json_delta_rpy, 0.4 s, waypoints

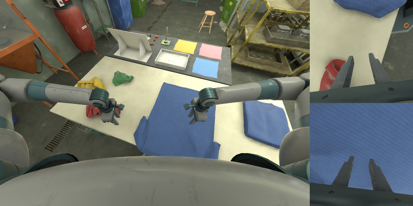R 394 -241 917, 0 0 -100, 100 1 0, 41. L 390 250 916, 0 0 -100, -100 -2 0, 41. Base. Head 0 58. Camera 124 0 1559, 53 0 -85, 0 -100 0

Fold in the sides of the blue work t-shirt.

{"right": {"position": {"x": 34.2, "y": 18.7, "z": 0.6}, "rotation": {"roll": 2.9, "pitch": -4.0, "yaw": -26.4}}, "left": {"position": {"x": -13.5, "y": -24.2, "z": -5.8}, "rotation": {"roll": -0.3, "pitch": 0.6, "yaw": 15.4}}, "base": {"forward": -0.1, "left": 0.1, "turn_left": 0.0}}
